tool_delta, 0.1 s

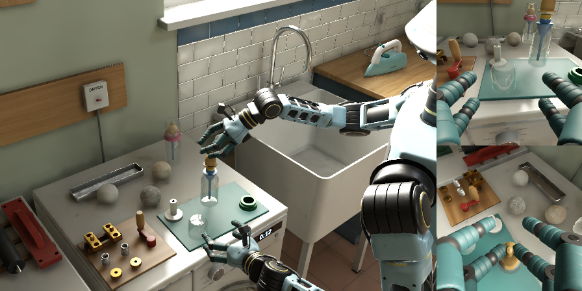R -8 725 1090, -76 65 -11, -14 0 99, 30, tips 19 -23 131, 19 23 131, -19 11 130, -19 -10 130. L 36 853 871, -53 20 83, 84 0 54, 75, tips 19 46 131, 19 -46 131, -19 -46 131, -19 46 131. Base. Camera 1785, 2 55 84, 100 -3 0

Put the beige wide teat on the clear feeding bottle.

R490501508500500500499t500500500i500501500m500485494r500515493 L500500500500500500501t500500500i500499500m500499500r500501500
